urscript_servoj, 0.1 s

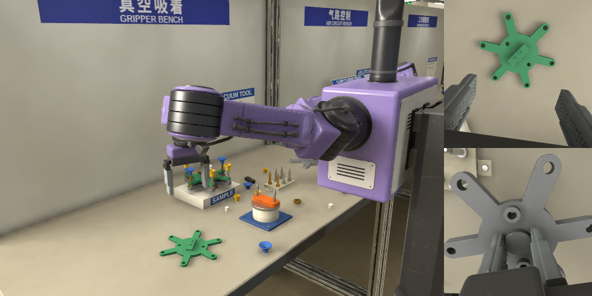R joints 133 75 29 112 -65 -81 43, 432 -388 109, 0 0 -100, 20 -98 0, 31. L joints 127 67 50 116 -52 -94 48, 449 298 197, 0 0 -100, 40 92 0, 94. Torso joints 835. Base. Camera -254 926 585, 64 -71 -29, -75 -67 -3
servoj([2.3128, 1.3167, 0.5073, 1.9622, -1.1300, -1.4221, 0.7498]) # right
rq_move(171) # right
servoj([2.2079, 1.1649, 0.8688, 2.0241, -0.9060, -1.6465, 0.8413]) # left
rq_move(0) # left
set_torso([0.835])
set_base([0.000, 0.000, 0.0000])

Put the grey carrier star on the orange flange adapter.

servoj([2.2991, 1.1607, 0.5436, 2.0844, -1.1056, -1.3605, 0.9892]) # right
rq_move(198) # right
servoj([2.2081, 1.1662, 0.8689, 2.0243, -0.9061, -1.6465, 0.8405]) # left
set_base([0.000, 0.000, 0.0003])
